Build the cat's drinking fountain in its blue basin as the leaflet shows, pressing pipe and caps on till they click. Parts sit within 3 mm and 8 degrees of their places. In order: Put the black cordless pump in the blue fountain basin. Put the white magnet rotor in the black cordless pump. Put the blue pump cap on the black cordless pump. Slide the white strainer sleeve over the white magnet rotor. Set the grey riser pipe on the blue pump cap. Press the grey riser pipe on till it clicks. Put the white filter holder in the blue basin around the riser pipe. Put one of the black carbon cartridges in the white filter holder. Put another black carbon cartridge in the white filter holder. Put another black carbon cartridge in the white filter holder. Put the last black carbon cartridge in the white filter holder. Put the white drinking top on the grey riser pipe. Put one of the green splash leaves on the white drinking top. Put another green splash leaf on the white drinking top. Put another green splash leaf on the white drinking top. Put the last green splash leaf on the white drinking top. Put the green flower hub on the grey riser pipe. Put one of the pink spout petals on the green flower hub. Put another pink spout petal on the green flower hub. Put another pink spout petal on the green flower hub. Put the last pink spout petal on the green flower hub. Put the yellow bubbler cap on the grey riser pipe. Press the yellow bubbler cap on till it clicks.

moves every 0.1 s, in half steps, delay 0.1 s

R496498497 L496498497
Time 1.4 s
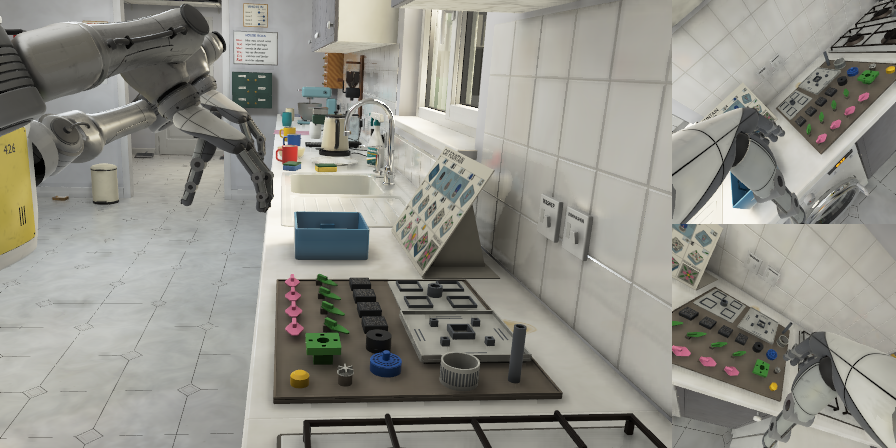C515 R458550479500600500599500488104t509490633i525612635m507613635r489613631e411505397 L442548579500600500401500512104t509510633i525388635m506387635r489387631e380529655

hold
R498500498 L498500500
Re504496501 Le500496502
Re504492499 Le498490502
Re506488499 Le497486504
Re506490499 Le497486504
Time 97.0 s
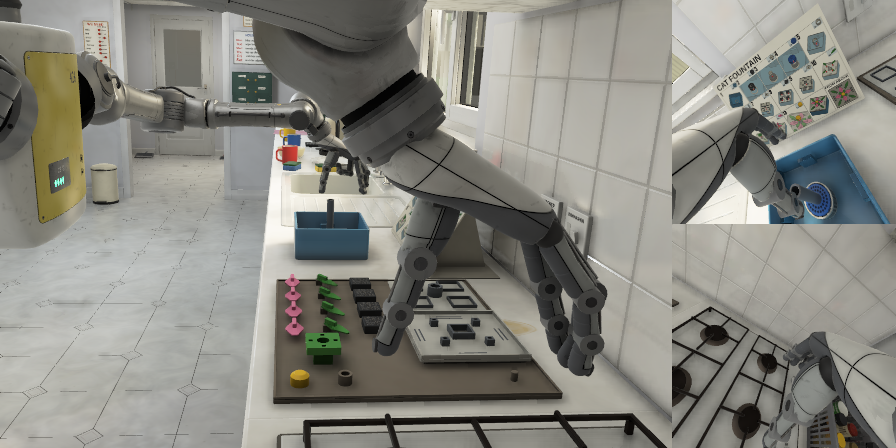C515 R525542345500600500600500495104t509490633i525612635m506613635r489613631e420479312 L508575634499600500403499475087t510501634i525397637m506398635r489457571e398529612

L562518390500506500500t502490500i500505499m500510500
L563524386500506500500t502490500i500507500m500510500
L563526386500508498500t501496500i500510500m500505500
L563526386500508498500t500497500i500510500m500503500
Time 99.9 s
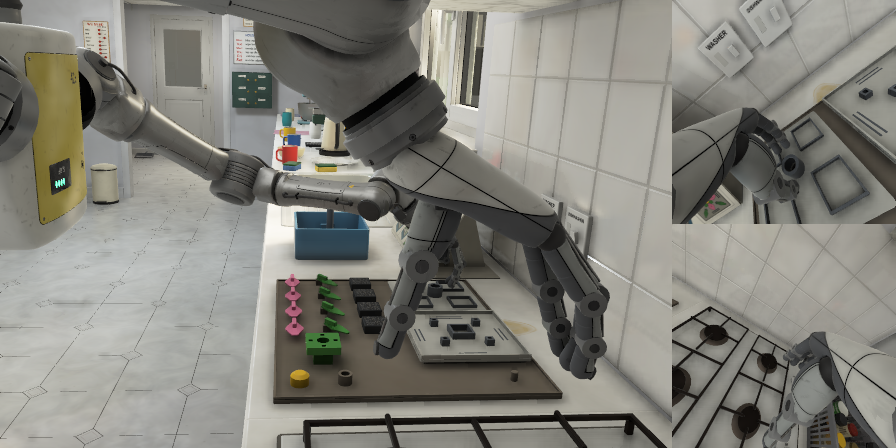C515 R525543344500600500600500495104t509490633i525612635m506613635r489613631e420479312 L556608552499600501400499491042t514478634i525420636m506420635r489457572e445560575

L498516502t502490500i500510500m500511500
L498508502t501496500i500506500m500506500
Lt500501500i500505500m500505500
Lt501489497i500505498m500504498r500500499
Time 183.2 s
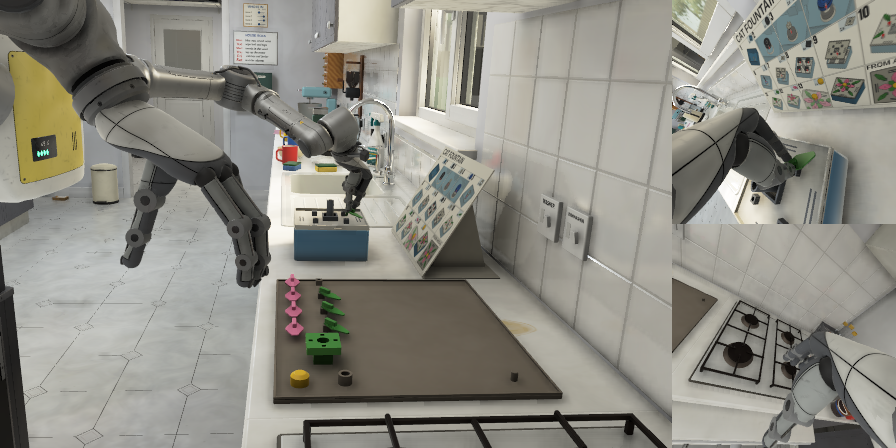C515 R468543382500600500597500475104t509490633i525612635m506613635r489613631e359479371 L511585625481598508442495419000t517460634i518441636m507451568r489453560e433514650

L496510499
L495508503
L497504504
L500504502
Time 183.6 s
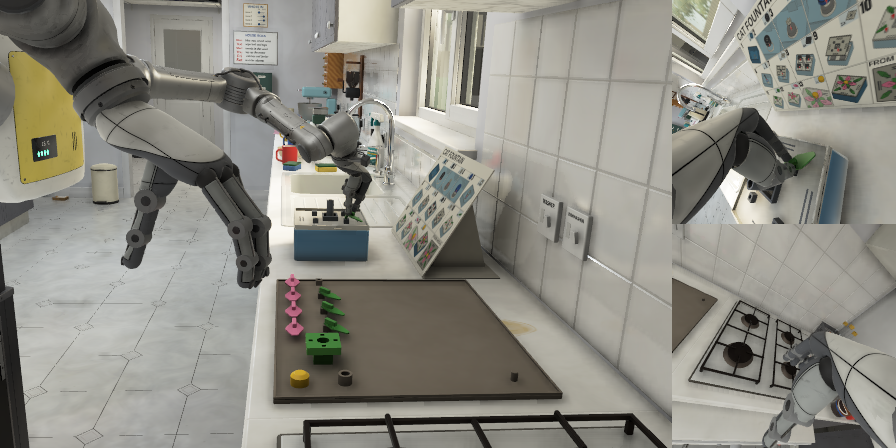C515 R468543382500600500597500475104t509490633i525612635m506613635r489613631e359479371 L511587625481598508442496419000t517460634i518441636m507451568r489453560e434515650

L504504501
L506504501
L499502504498500488500
L489500505496500475500
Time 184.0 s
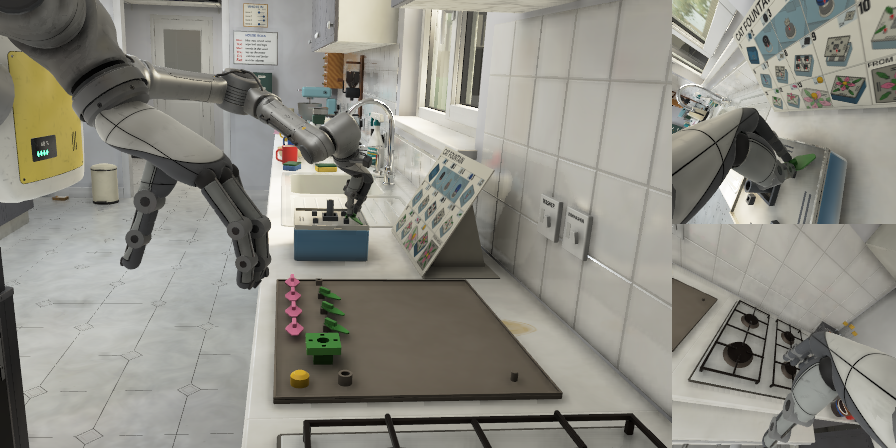C515 R468543382500600500597500475104t509490633i525612635m506613635r489613631e359479371 L513587625484598508442497419000t517460634i518441636m507451568r489453560e433516650

L481498505496500471500
L481500503498500473500
L490500503498500484500
hold
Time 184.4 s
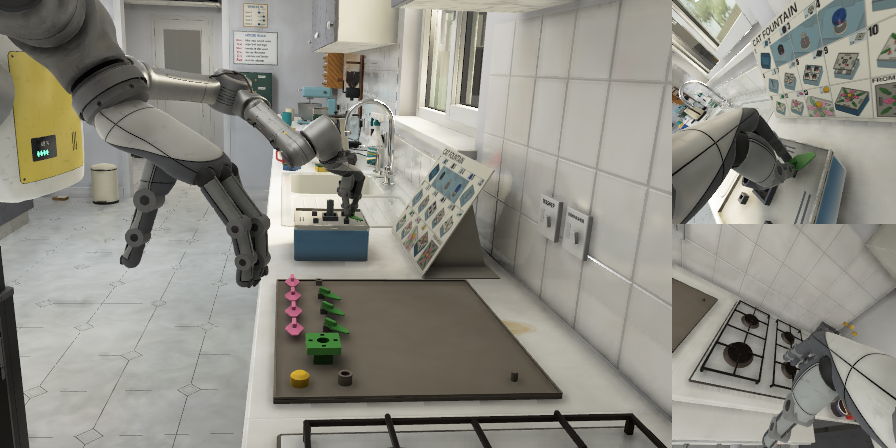C515 R468542382500600500597500475104t509490633i525612635m506613635r489613631e359479371 L510587625502600506442506419000t517460634i518441636m507451568r489453560e427516656

hold
L498498500
L496498499500500498500
L494502501497502492500
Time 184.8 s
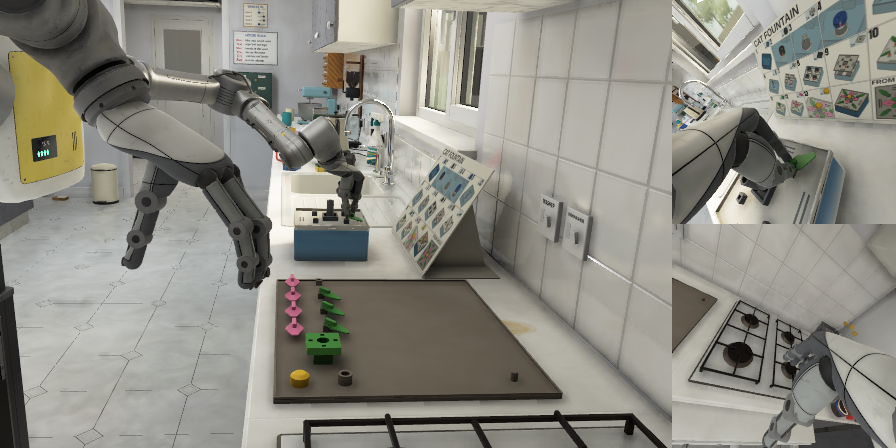C515 R468543382500600500597500475104t509490633i525612635m506613635r489613631e359479371 L511587625502600506442506419000t517460634i518441636m507451568r489453560e427517656

L492510501496502485500e486506510
L494510501498500488500e493506505
L496508501e500504500
hold
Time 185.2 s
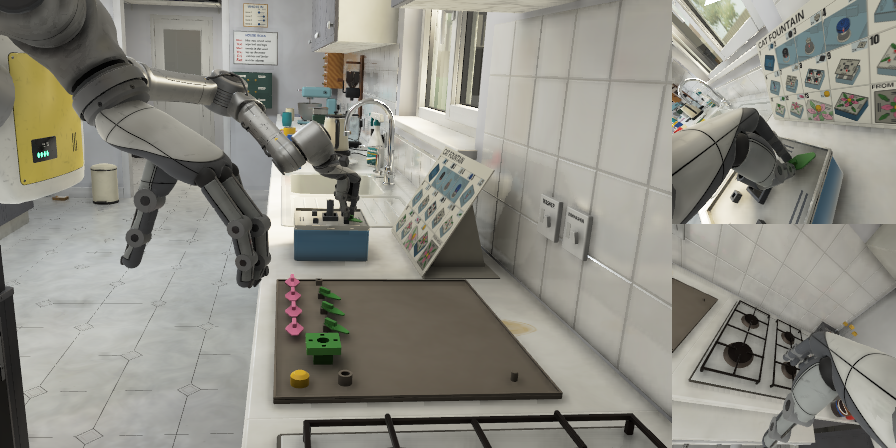C515 R468543382500600500597500475104t509490633i525612635m506613635r489613631e359480371 L510589625510599505442510419000t517460634i518441636m507451568r489453560e424517657

hold
hold
hold
Lt502492498i501508497
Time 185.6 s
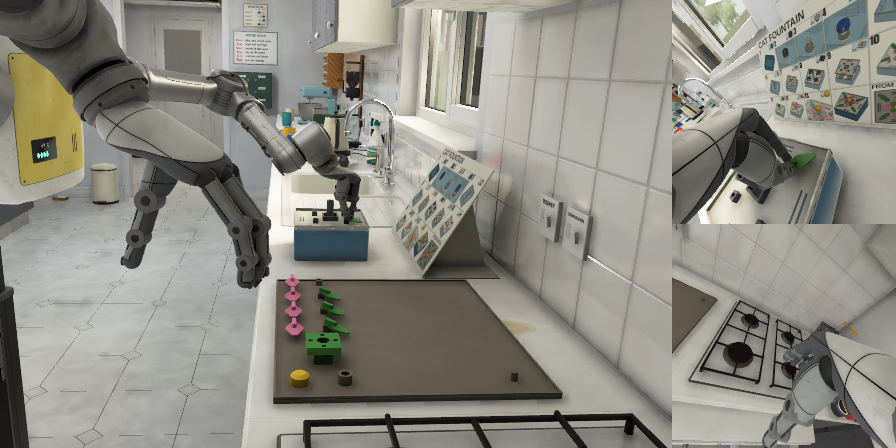C515 R468543382500600500597500475104t509490633i525612635m506613635r489613631e359480371 L510589625510599505442509419000t517459634i518441636m507451568r489453560e424517658

L498500500t500499500i500500501
L498498500t500501500
Li500500499
Lt500501500i500500499
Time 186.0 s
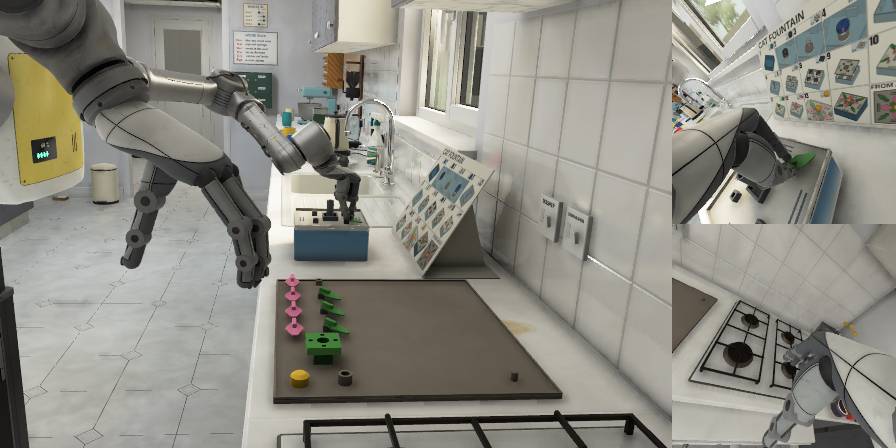C515 R468543382500600500597500475104t509490633i525612635m506613635r489613631e359480371 L510589625509599505442509419000t517461634i518440637m507451568r489453560e424517657

L498498502t500501500i500497500
Lt499505500i499492499m500500501
L498492500t498510499i498485497m500501506r500502505
L496472497t499508500i498484498m500502508r500503507
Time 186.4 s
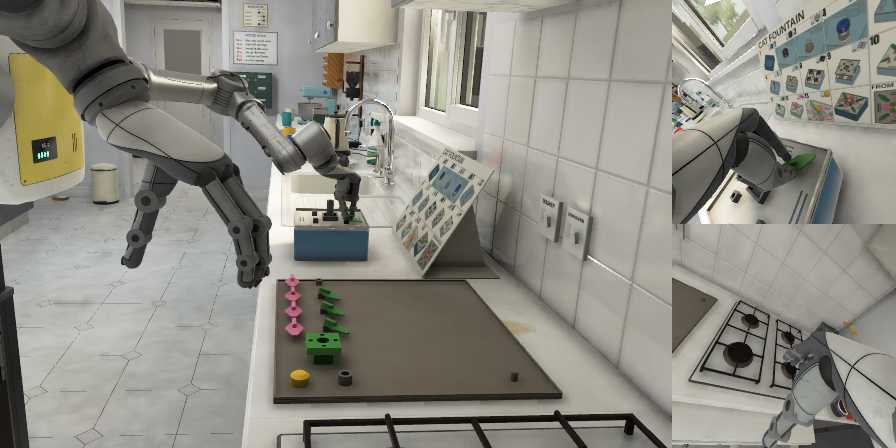C515 R468543382500600500597500475104t509490633i525612635m506613635r489613631e359480371 L510589625509599505442509419007t516467634i517434636m507452570r489454562e424517658

L496452487t500503500i499495499m500501504r500503507
L489458450498502502500m500500502r500501505
L481476406497504504500t500498500i500505500m500500502r500500504
L479496380499504506500e558520450
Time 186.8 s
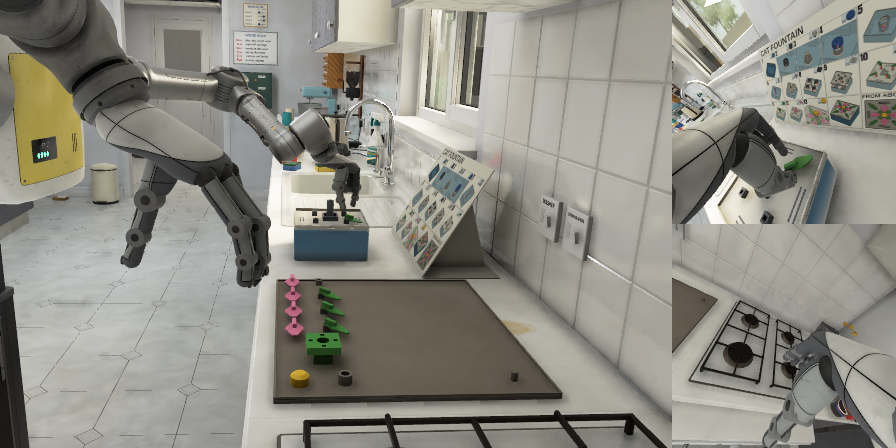C515 R468542382500600500597500475104t509490633i525612635m506613635r489613631e359480371 L508581615509600503441508419012t515469634i517428635m507453575r489457570e427515655

L478514372499502506500m500500502e568528435
L478526372499502506500m500500502e565538431
L476530373497504506500m500500502e562544424
L476528375497504504500m500500502e558544418
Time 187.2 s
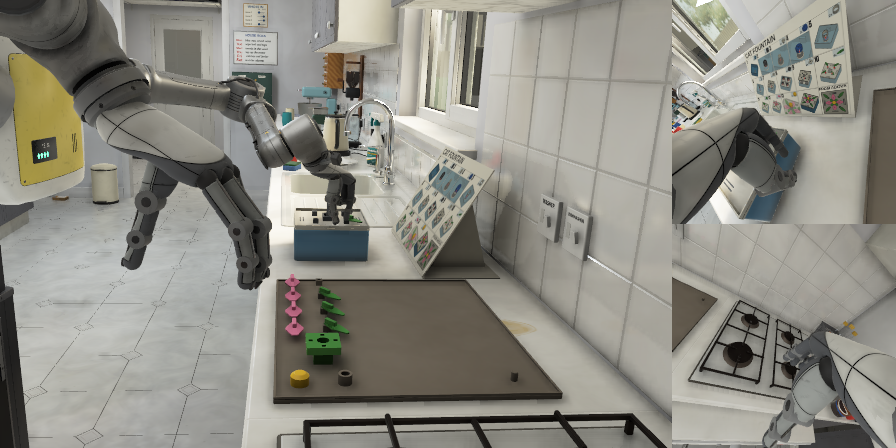C515 R468543382500600500597500475104t509490633i525612635m506613635r489613631e359480371 L504586587505600502439505421011t515469634i517430635m507454578r489456571e441522641

L476530375497504504500m500500502e555542411
L476534375497504506500m500499502e552534406
L477538377497504506500e551518400
L480540386497502504500e543520401
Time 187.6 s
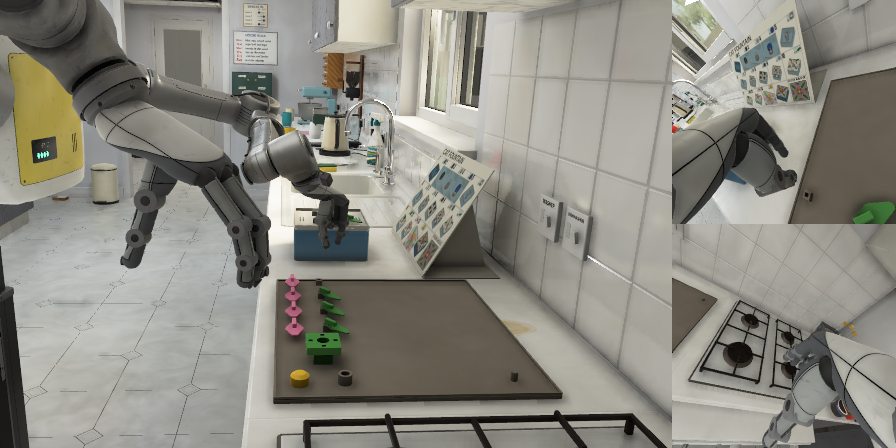C515 R468543382500600500597500475104t509490633i525612635m506613635r489613631e359479371 L499593560502600501437502422011t515469634i517430635m507453580r489456571e452529622

L480542400497502504500e529532409
L484544431e516534434
L491538464498502502500
L495522489
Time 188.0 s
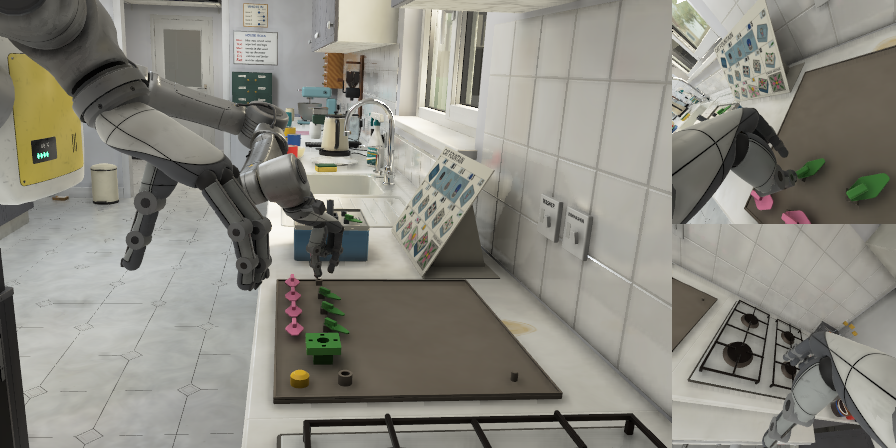C515 R468543382500600500597500475104t509490633i525612635m506613635r489613631e359480371 L496602544500600500436500423011t515469634i517430635m507453580r489456571e456535608

hold
L498500502
hold
Lt500499500
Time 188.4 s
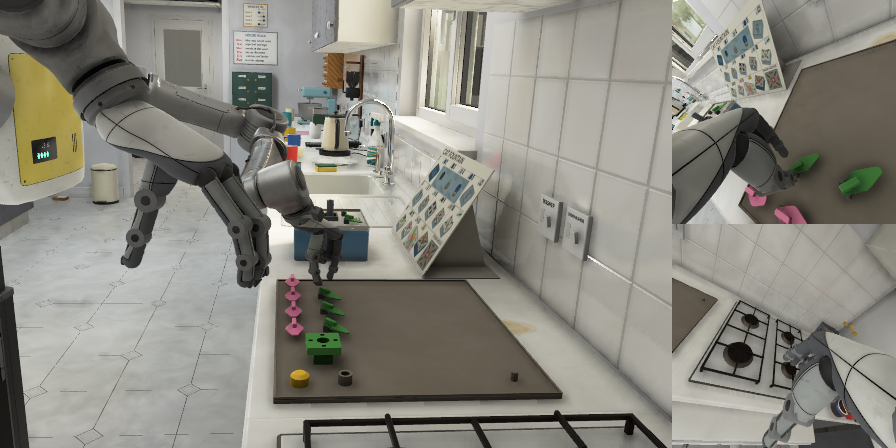C515 R468543382500600500597500475104t509490633i525612635m506613635r489613631e358480371 L496603544500600500436500423011t515469634i517430635m507453580r489456571e456536607

L498508502t501496500i500503500
L500518502
L500524502t501496500i500503500
L499520504t500497500i500503500
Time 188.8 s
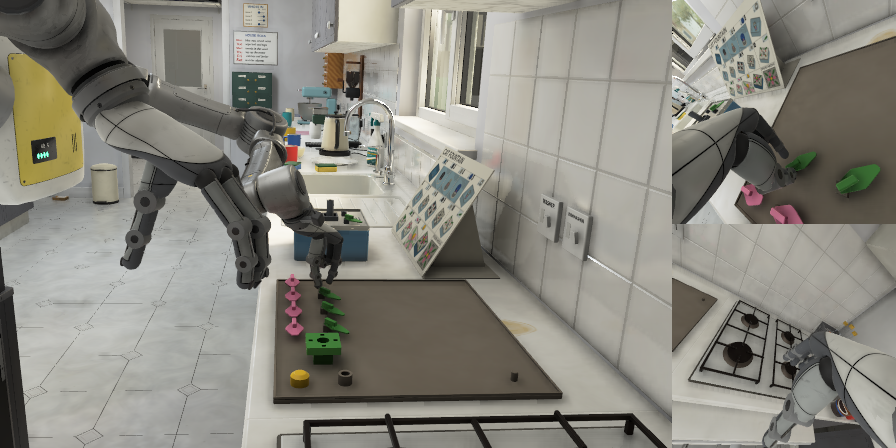C515 R468543382500600500597500475104t509490633i525612635m506613635r489613631e359480371 L497607543500600500436499423006t516465634i517433635m507453580r489456571e455538607

L497516504t500497500i500503500
L498510502t500497500i500504500
Lt500497500i500504500
Lt500497500i500504500
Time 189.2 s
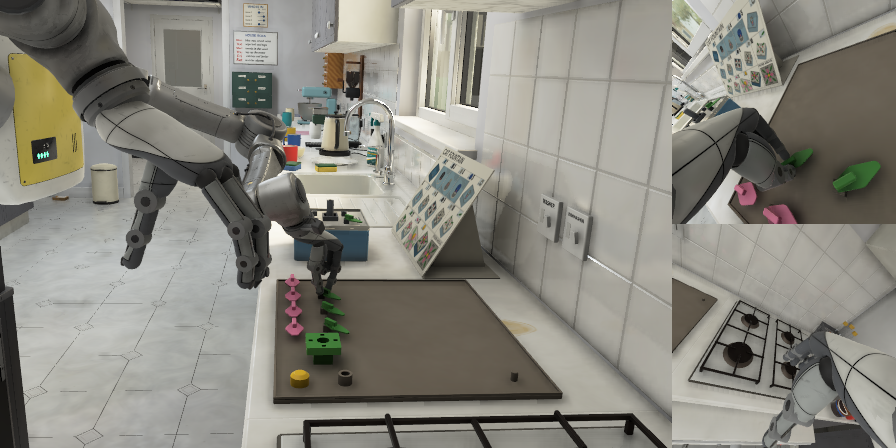C515 R468543382500600500597500475104t509490633i525612635m506613635r489613631e359480371 L497609543500600500436500423000t517461634i517436635m507453580r489456571e455540607

Lt501497500i501505500
Lt501497500i500499500
Lt500499500i500502499
Lt500495498i501508497m500500499r500500499
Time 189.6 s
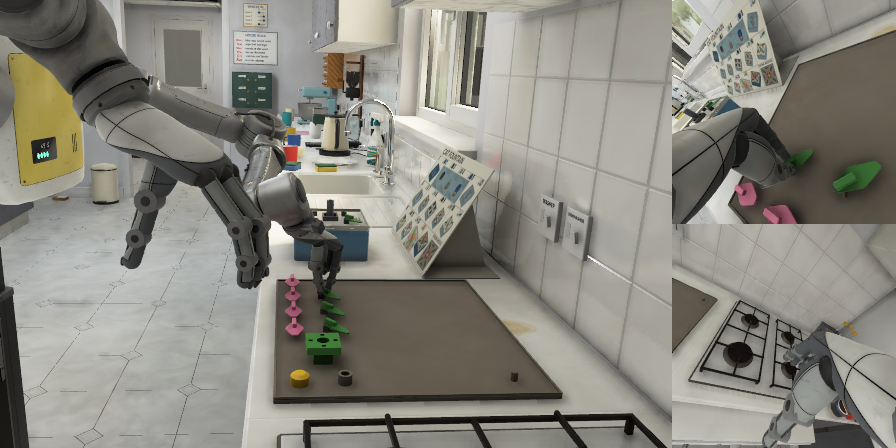C515 R468543382500600500597500475104t509490633i525612635m506613635r489613631e359480371 L497609543500600500436500423000t517459634i517437636m507453580r489456571e455539607

Lt501490496i503514495m500500496r500500497
Lt501487495i503516494
Lt501487496m500500497r500500497
Lt501487496m500500497r500500497
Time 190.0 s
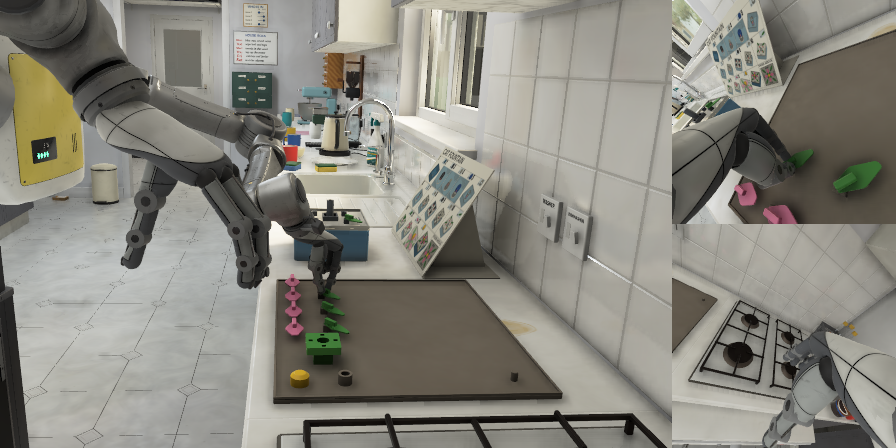C515 R468543382500600500597500475104t509490633i525612635m506613635r489613631e359480371 L497609544500600500436500423000t517458634i518439635m507453576r489456568e455540607

L498498502t501487495i502514495m500500497r500500497
L498492502t501487495m500500497r500499497
L498486502t501487495m500500497r500499497
L498478502t501488496m500500497r500499497
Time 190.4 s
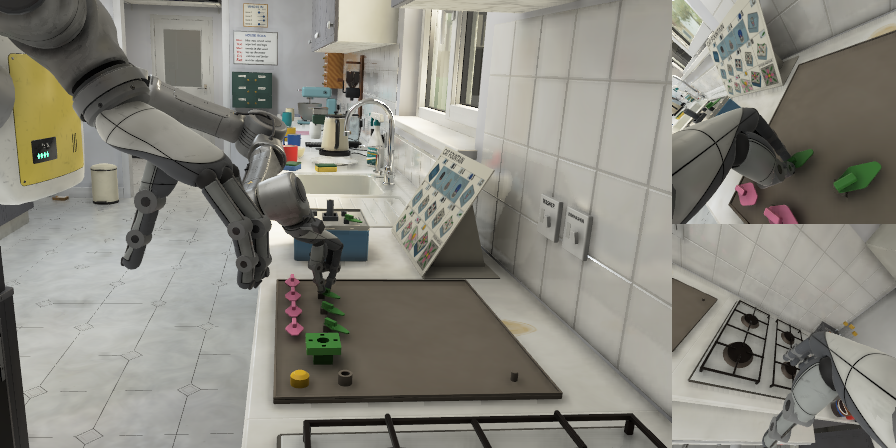C515 R468543382500600500597500475104t509490633i525612635m506613635r489613631e359480371 L497608544500600500436500423000t517458634i518439635m507452572r489455564e455539607

L498470502t501488496m500500497r500499497
L497458508502504500500t501488496m500500497
L495450520502510502500t501487495m500499497r500499498e505462523
L493446546499528504500e493446562
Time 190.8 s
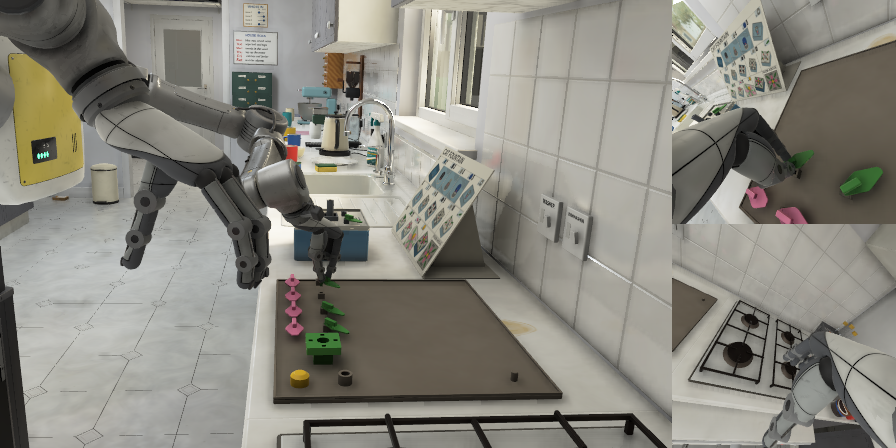C515 R468543382500600500597500475104t509490633i525612635m506613635r489613631e358480371 L496600545499600500434500425000t517458634i518439635m507452569r489454561e456534610

L491446575499548506500e476434598
L488454595501558508500
L487462601503560508500
L487470603503560507500
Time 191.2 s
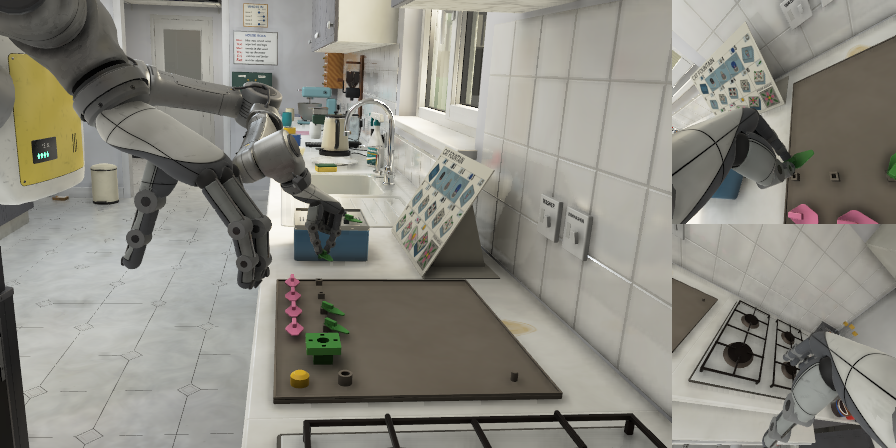C515 R468543382500600500597500475104t509490633i525612635m506613635r489613631e358479371 L494590563495600503410497456000t517458634i518439635m507451568r489454560e447520634

L487474603503560507500e417440609
L487476603503560507500e411436600
L487476603503560507500e406434587
L486478607503560505500
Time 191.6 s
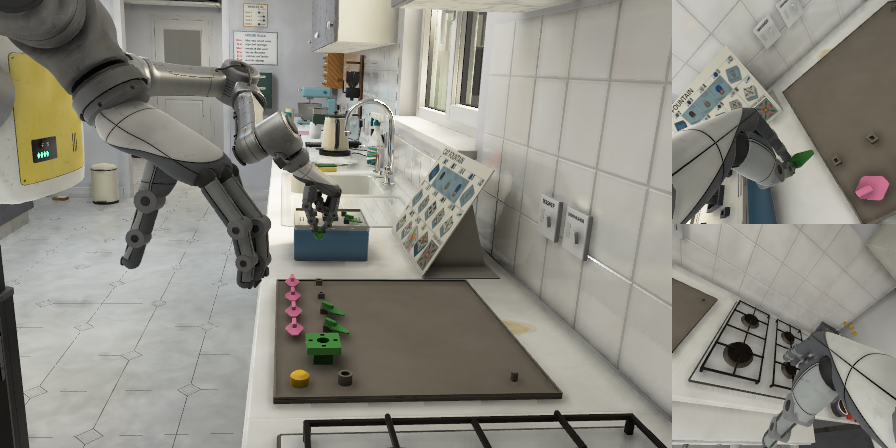C515 R468543382500600500597500475104t509490633i525612635m506613635r489613631e359480371 L492585584493599509400493499000t517458634i518439635m507451568r489454560e428507655

L488478607503560505500
L486482607506560503500
L486484607506560503500
L487490603506558503500
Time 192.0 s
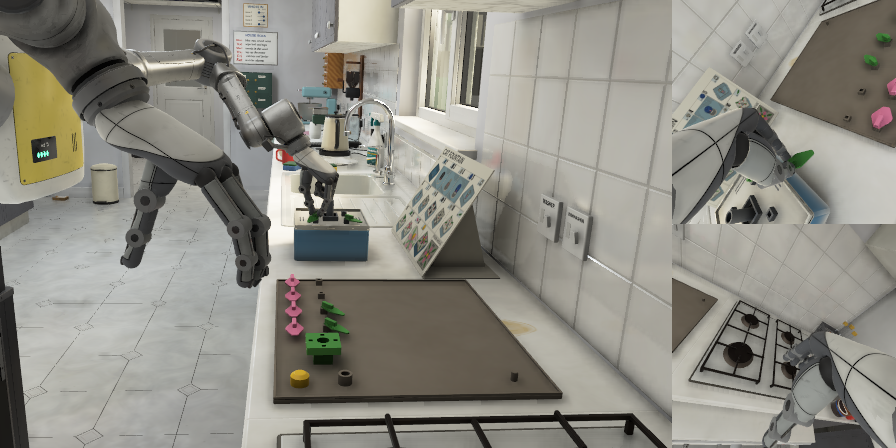C515 R468543382500600500597500475104t509490633i525612635m506613635r489613631e359479371 L489582607496599517410489542000t517458634i518439635m507451568r489454560e409495666

L488496595504552501500
L492512570504532501500
L494524540502514500500
L496520516
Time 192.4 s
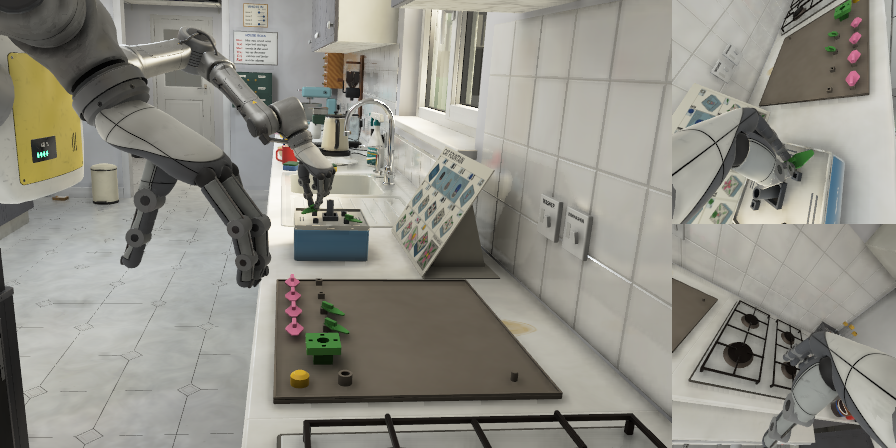C515 R468543382500600500597500475104t509490633i525612635m506613635r489613631e359479371 L487584621500598519424487563000t517458634i518439635m507451568r489454560e402491669

hold
hold
hold
L498498502499496494500
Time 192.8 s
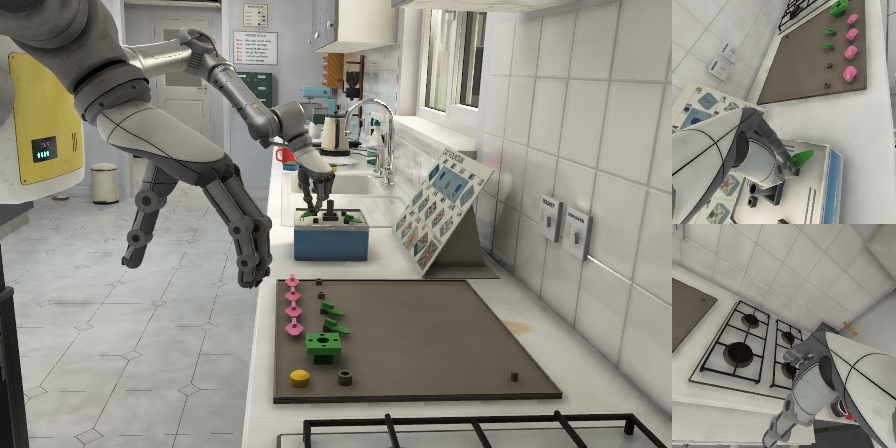C515 R468543382500600500597500475104t509490633i525612635m506613635r489613631e359479371 L487585622500598520424487564000t517458634i518439635m507451568r489454560e402491669

L495500503497492490500
L493506503497494492500
L496510501
L498510500
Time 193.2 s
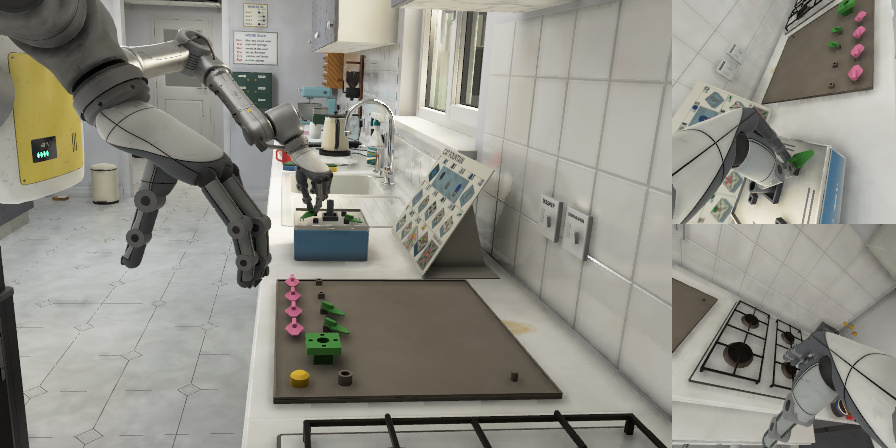C515 R468543382500600500597500475104t509490633i525612635m506613635r489613631e359479371 L487586622504598518421492561000t517458634i518439635m507451568r489454560e399493670

L500508500
L500504500
L498502500
L497502495
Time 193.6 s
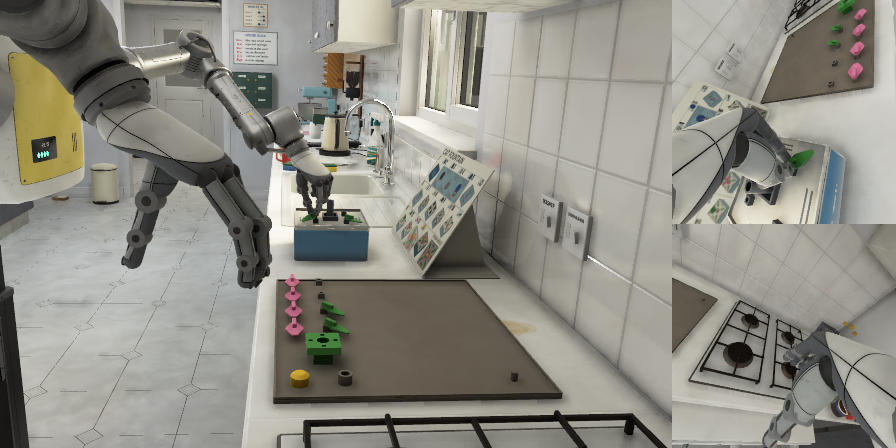C515 R468543382500600500597500475104t509490633i525612635m506613635r489613631e359479371 L487587622504598518421492561000t517458634i518439635m507451568r489454560e400493670

L497500493498500500500
L498498500488502502500
L499498508475502504500
L500496512471500504500
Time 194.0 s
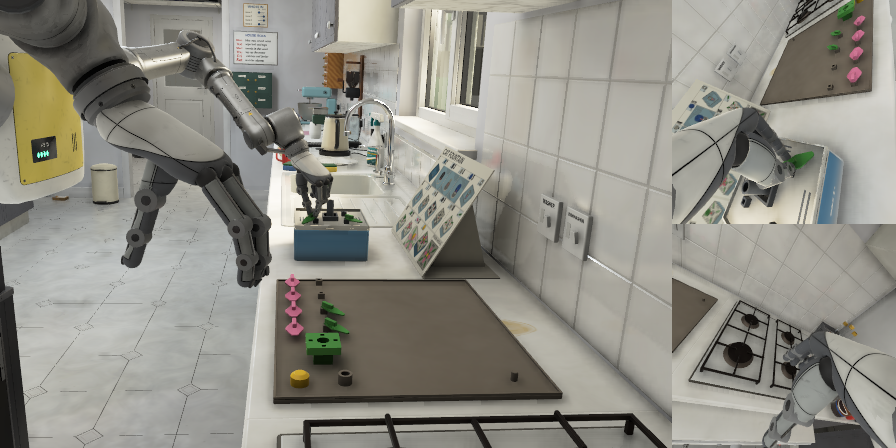C515 R468543382500600500597500475104t509490633i525612635m506613635r489613631e359479371 L487588622503600509422496562000t517458634i518439635m507451568r489454560e400492670

L500498514473498502500e505482495
L499498508484500500500
hold
L498498500
